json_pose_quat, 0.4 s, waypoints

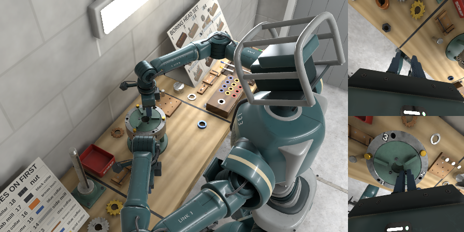R 506 -13 165, 0 0 -100, 64 -77 0, 7. L 313 270 199, 0 0 -100, 52 -85 0, 30. Base. Camera -70 725 1219, 35 -55 -76, -85 -53 0
{"right": {"position": [0.506, -0.013, 0.165], "rotation": [0.002, -0.940, -0.341, -0.001], "gripper": 0.007}, "left": {"position": [0.313, 0.270, 0.199], "rotation": [0.000, 0.962, 0.272, 0.001], "gripper": 0.030}, "base": [0.000, 0.000, 0.000]}

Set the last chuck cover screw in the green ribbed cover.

{"right": {"position": [0.506, -0.012, 0.161], "rotation": [0.002, -0.990, -0.139, -0.002], "gripper": 0.000}}
